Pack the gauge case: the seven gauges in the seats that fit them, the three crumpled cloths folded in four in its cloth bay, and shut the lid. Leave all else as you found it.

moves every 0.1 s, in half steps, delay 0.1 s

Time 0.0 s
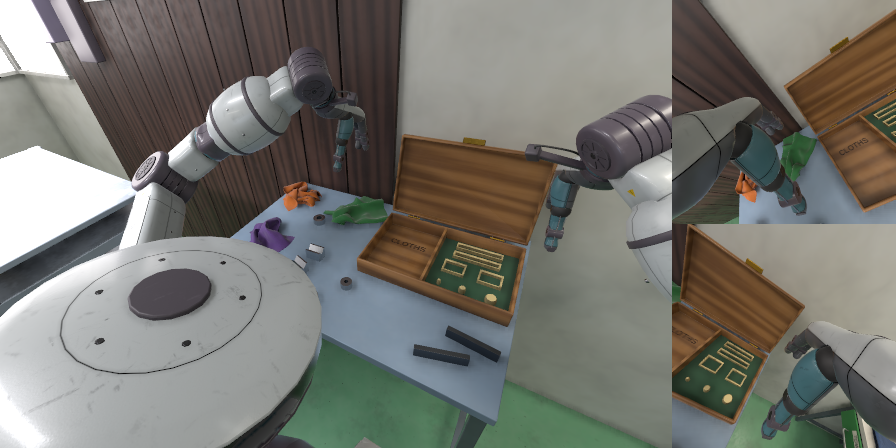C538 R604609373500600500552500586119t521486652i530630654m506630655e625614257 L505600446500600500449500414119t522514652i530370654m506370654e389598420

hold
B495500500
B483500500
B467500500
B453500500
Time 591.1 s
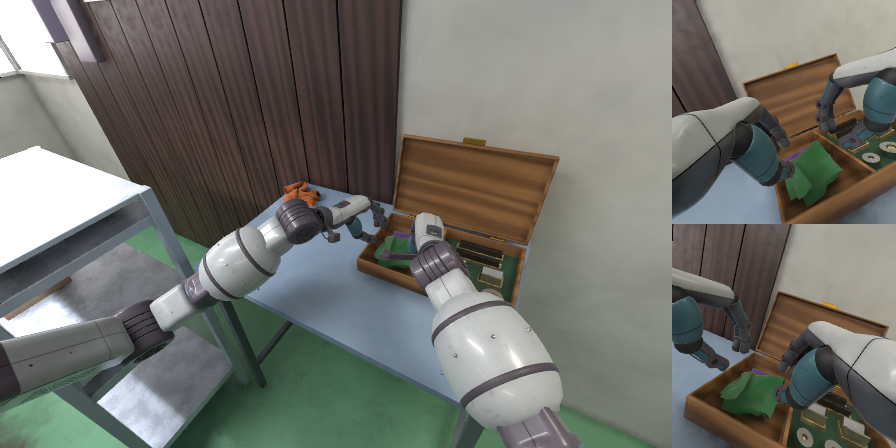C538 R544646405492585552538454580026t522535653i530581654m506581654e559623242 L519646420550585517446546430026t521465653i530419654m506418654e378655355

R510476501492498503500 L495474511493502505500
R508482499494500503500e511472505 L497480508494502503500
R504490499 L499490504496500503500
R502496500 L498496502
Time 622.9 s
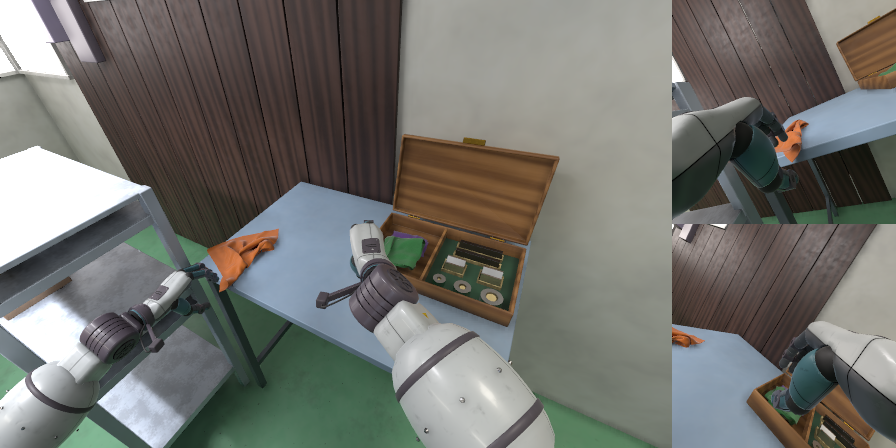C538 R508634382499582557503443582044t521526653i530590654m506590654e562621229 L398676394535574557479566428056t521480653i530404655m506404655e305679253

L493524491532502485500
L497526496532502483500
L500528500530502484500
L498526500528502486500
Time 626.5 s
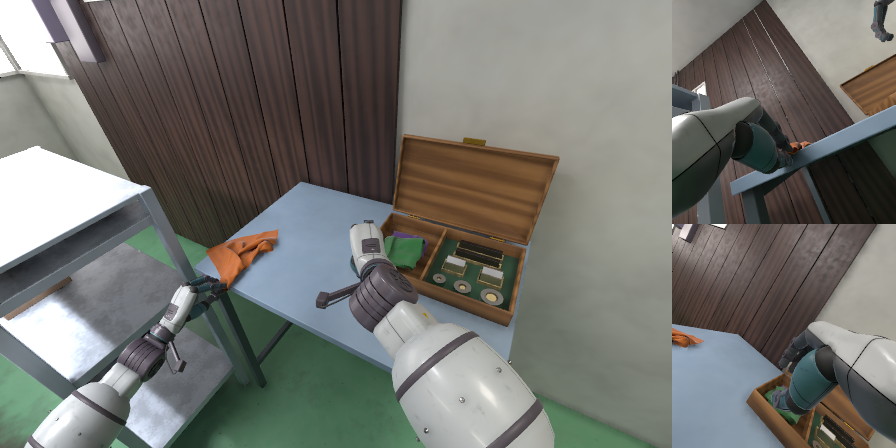C538 R508634382499582557503443582044t521526653i530590654m506590654e562621229 L402682404548541578485591461000t521450654i531434655m505441653e322686251

Lt506467484i497524488
Lm502506497
L502498500i498525488
L504486501494500503500
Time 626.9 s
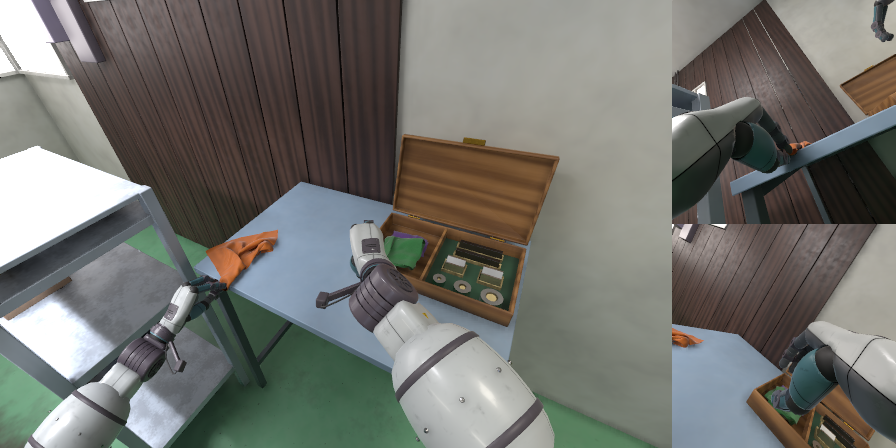C538 R508634382499582557503443582044t521526653i530590654m506590654e562621229 L402682404548541578485591461000t519446652i530434655m505443652e322686251

L508474501489500508500
L514458500483500510500
L522448499480500513500
L528444500479500511500
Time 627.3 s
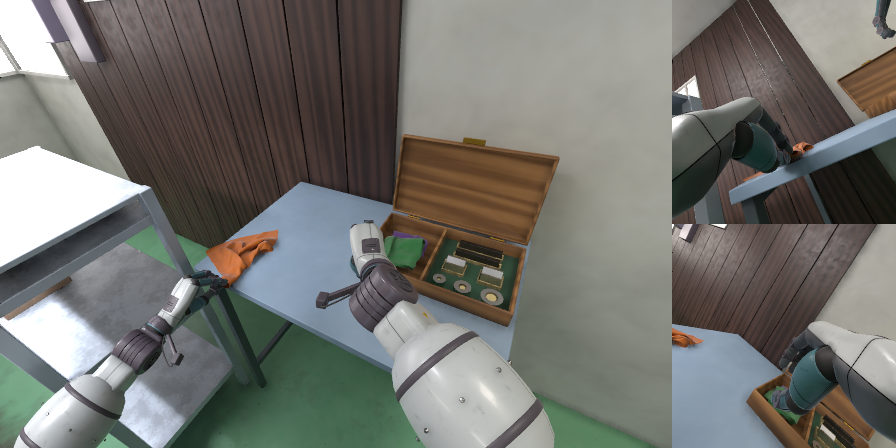C538 R508634382499582557503443582044t521526653i530590654m506590654e562621229 L404675404545552573480585452000t519446652i530434655m505443653e315684257

L534450499483500508500e476492556
L540456500487498506500e495500551
L545456502489498506500e511506553
L547458504488498504500
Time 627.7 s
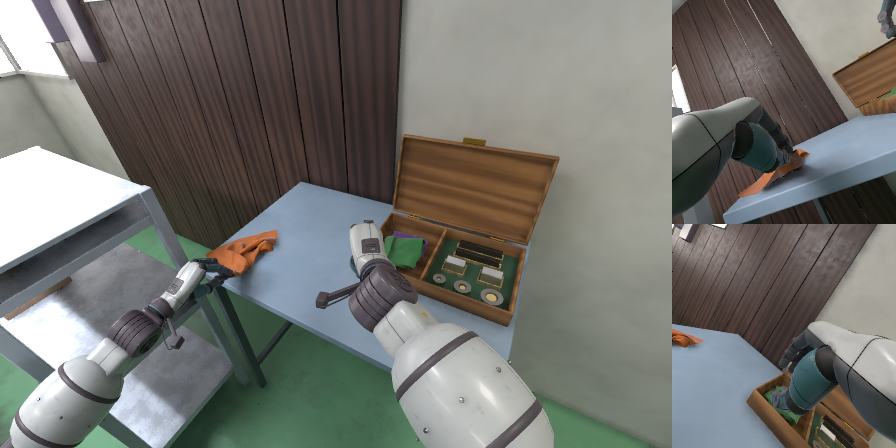C538 R508634382499582557503443582044t521526653i530590654m506590654e562621229 L412666404541561567476579443000t519446652i530434655m505443653e313684267

L547458504488500504500
L547458504490498503500
L545460504488498504500
L547458504488498504500
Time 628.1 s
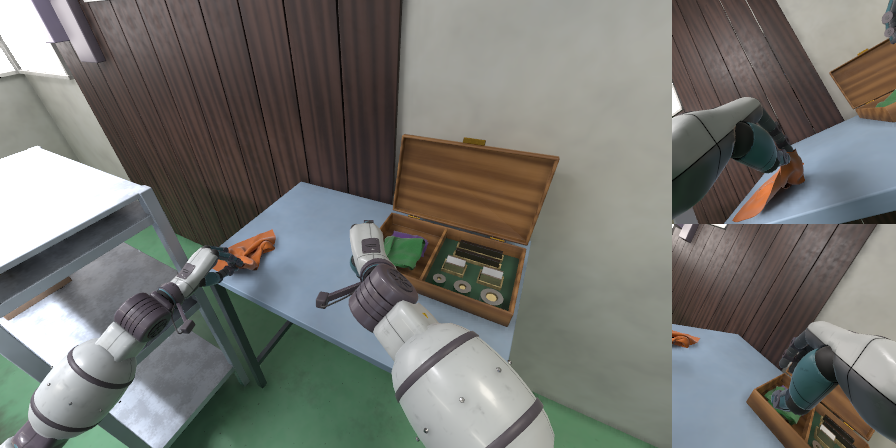C538 R508634382499582557503443582044t521526653i530590654m506590654e562621229 L422658404538568563475573437000t519446652i530434655m505443653e320687278

L547458504488500504500
L547458504488498504500
L543458506489498506500
L543456506491500505500
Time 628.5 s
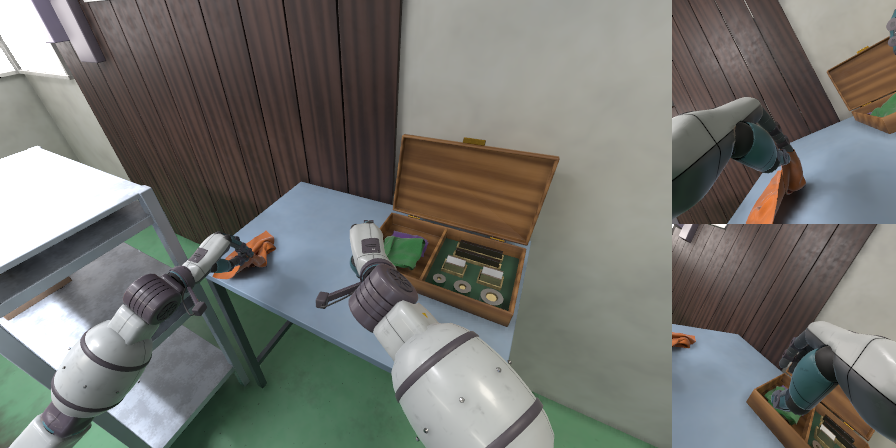C538 R508634382499582557503443582044t521526653i530590654m506590654e562621229 L430650405536573558474568431000t519446652i530434655m505443653e328688288

L542456508493504507500
L540454511495506507500
L536452513497506506500
L538454513495504507500
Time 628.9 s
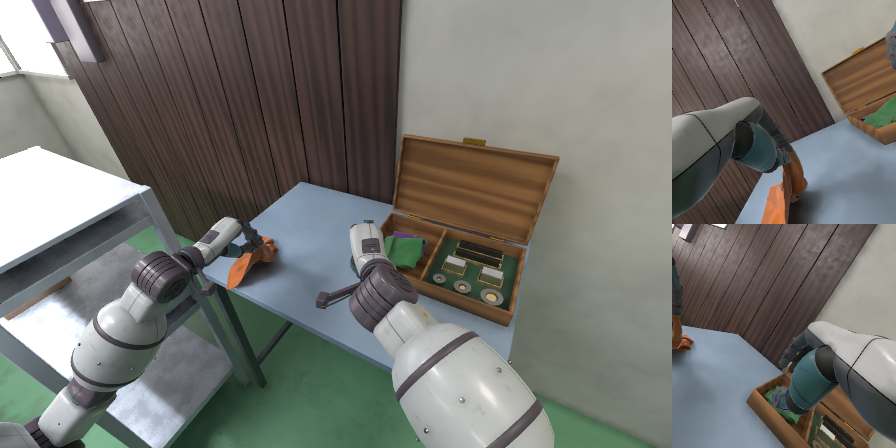C538 R508634382499582557503443582044t521526653i530590654m506590654e562621229 L439640407534577554469563429000t519446652i530434655m505443653e338686306

L538452513495504507500
L538452511495506507500
L536452513497506506500
L536452513495506507500e540470569
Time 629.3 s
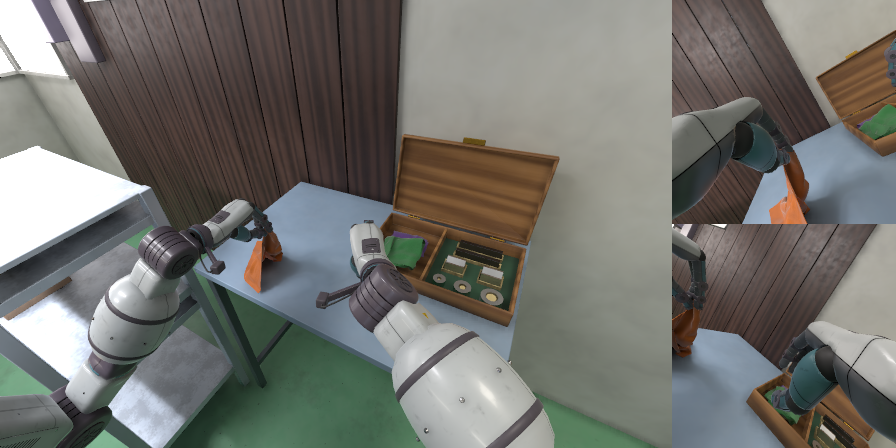C538 R508634382499582557503443582044t521526653i530590654m506590654e562621229 L446632409532580551464560428000t519446652i530434655m505443653e345682317

L538452513495504507500e542466569
L538452513495504507500e545466564
L538454511495506507500
L536452511497506506500
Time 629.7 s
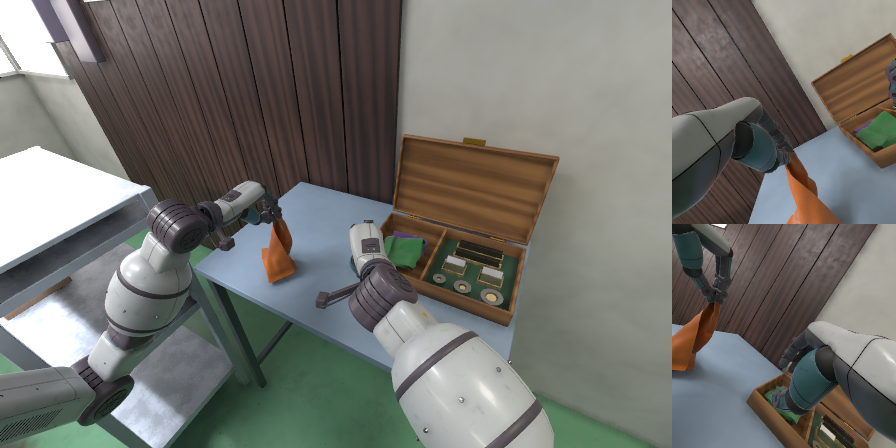C538 R508634382499582557503443582044t521526653i530590654m506590654e562621229 L453623412529583547459555427000t519446652i530434655m505443653e354676331

L534450511497508506500
L534450509497512508500
L532448510497514510500
L530448510498516512500
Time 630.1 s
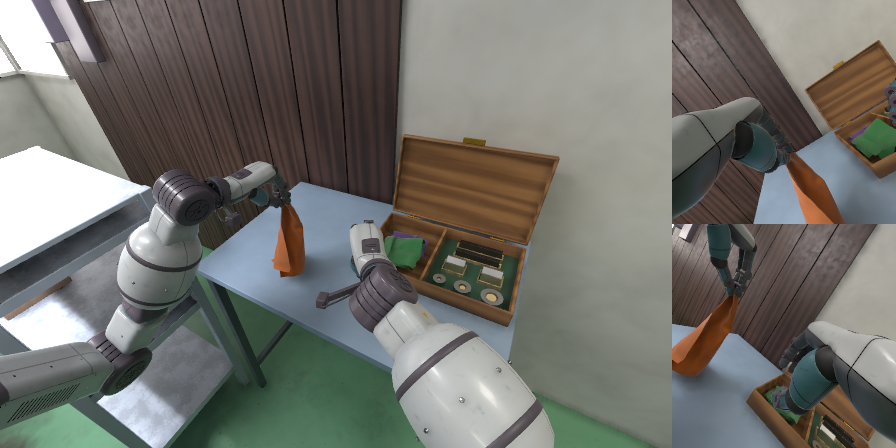C538 R508634382499582557503443582044t521526653i530590654m506590654e562621229 L461611414527586543450551430000t519446652i530434655m505443653e365665346

L530446510497516510500
L529446508497516510500
L527446506499516510500
L520444501500520512500
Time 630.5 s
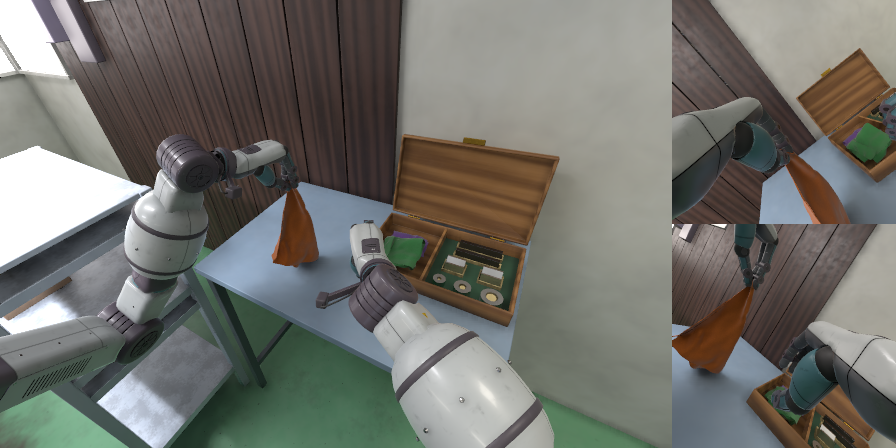C538 R508634382499582557503443582044t521526653i530590654m506590654e562621229 L466602416524589539440545434000t519446652i530434655m505443653e370657354

L516444498500522512500
L510452499499520510500
L506466499501514506500
L502482500501508504500
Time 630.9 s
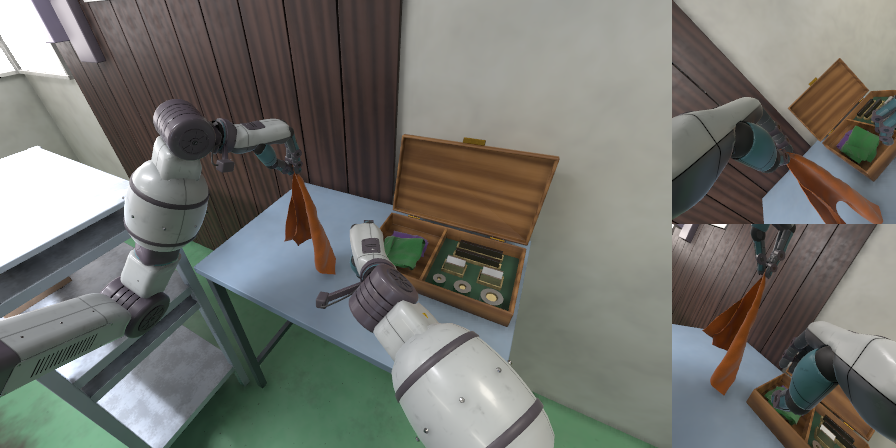C538 R508634382499582557503443582044t521526653i530590654m506590654e562621229 L469591416522591536427540444000t519445652i530434655m505443653e375644364

hold
L500498500
L500500500500500498500
hold
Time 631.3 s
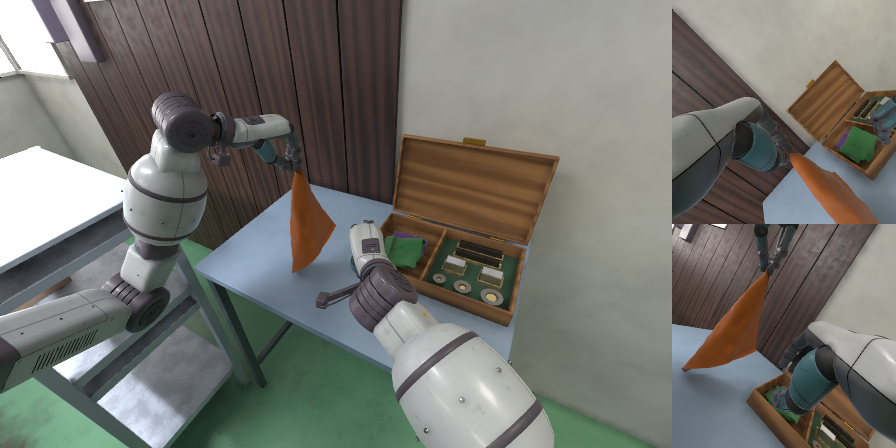C538 R508634382499582557503443582044t521526653i530590654m506590654e562621229 L470590415522591536426539445000t519445652i530434655m505443653e375643365

hold
hold
hold
hold
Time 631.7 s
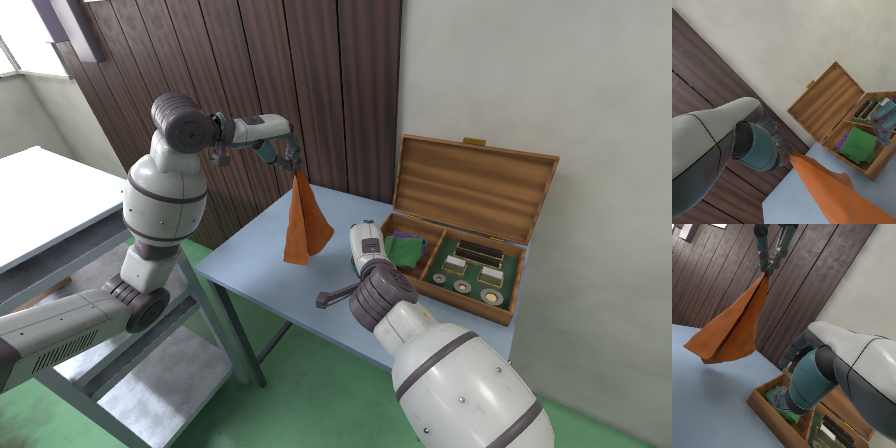C538 R508634382499582557503443582044t521526653i530590654m506590654e562621229 L470590415523591536427540445000t519445652i530434655m505443653e375643364

hold
hold
hold
hold
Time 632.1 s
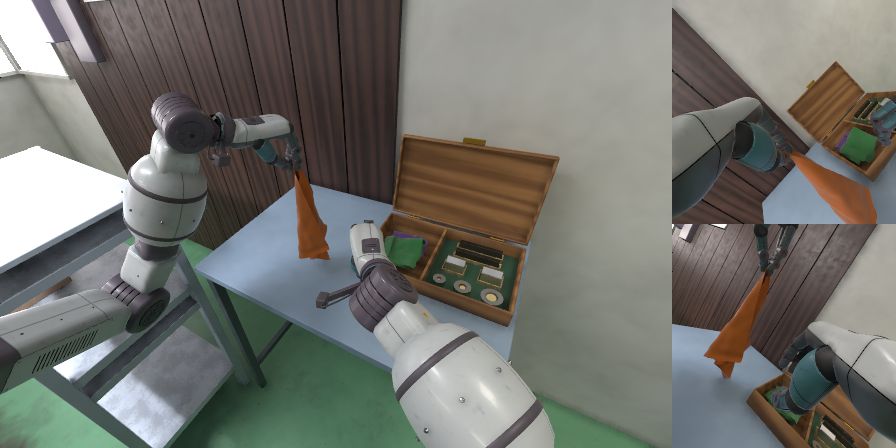C538 R508634382499582557503443582044t521526653i530590654m506590654e562621229 L470590415523591536427540445000t519445652i530434655m505443653e375643364

hold
hold
hold
hold
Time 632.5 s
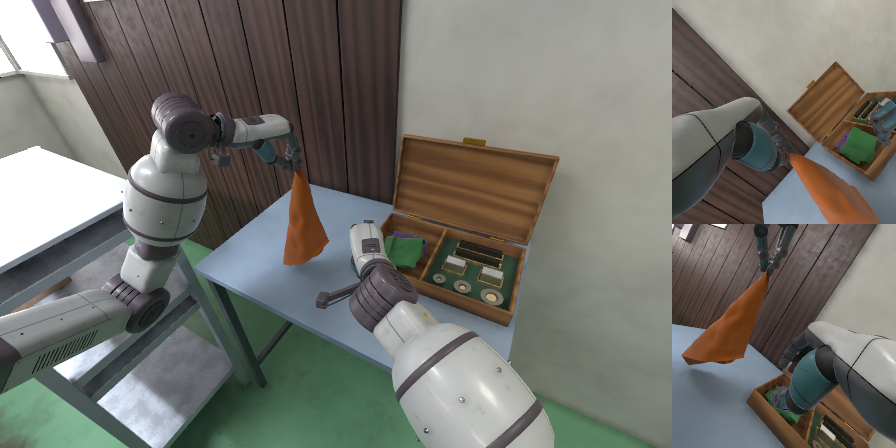C538 R508634382499582557503443582044t521526653i530590654m506590654e562621229 L470590415523591536427540445000t519445652i530434655m505443653e375643364

hold
hold
hold
hold
